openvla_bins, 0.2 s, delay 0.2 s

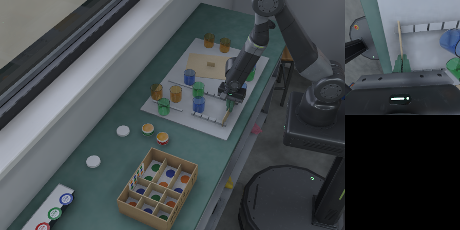R 252 -29 1684, 2 69 72, -89 -31 32, 2. Base. Camera 2066, -1 -69 -72

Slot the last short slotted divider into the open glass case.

128 117 116 128 128 128 0 128 128 128
